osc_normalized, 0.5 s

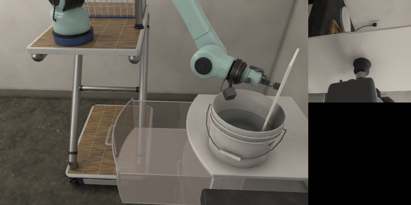R 747 634 429, 44 89 -13, -1 14 99, 0. Camera 1288 336 769, -81 -3 -59, -4 100 0

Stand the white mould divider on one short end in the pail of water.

[0.023, 0.028, -0.209, 0.000, 0.000, 0.000, 1.00]
